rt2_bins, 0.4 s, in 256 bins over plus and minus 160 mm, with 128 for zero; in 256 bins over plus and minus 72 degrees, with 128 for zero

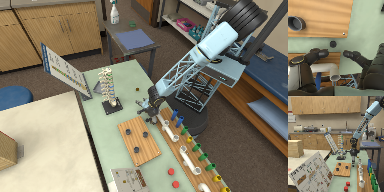R 632 -119 63, -6 -12 -99, -41 -90 14, 40, tips 0 -33 158, 30 125 157, 0 31 160, -30 123 159. Base. Camera 1106 129 934, -53 -34 -78, -62 78 8

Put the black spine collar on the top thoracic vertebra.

0 128 129 122 128 128 128 187 128 128 128 128 128 128 128 128 128 128 128 128 128 128 128
